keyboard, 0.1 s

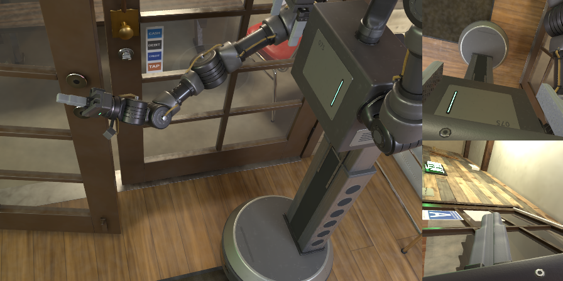R -308 847 780, -87 -42 -24, 48 -80 -36, 0. L 243 592 838, -2 100 -1, -25 0 97, 110. Camera 2104, 9 78 62, 99 -11 0

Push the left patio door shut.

R> a3 f8 w16 k4 e4 l3
